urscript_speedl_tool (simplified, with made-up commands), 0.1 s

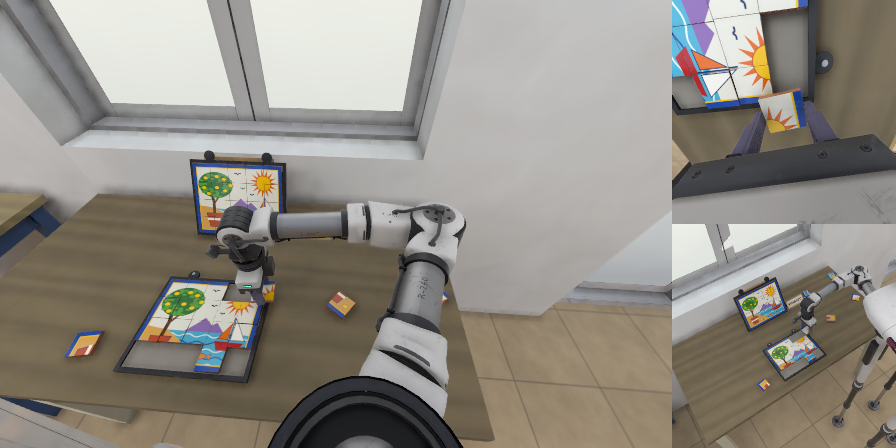R -185 572 338, 0 100 0, -5 0 100, 54. Base. Camera 635, 0 71 70, 100 0 0

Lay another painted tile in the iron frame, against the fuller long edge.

speedl(in_tool([0.197, 0.050, 0.040, 0.02, 0.00, 0.28]), a=5)
rq_move(151)
set_base([0.000, 0.000, 0.00])
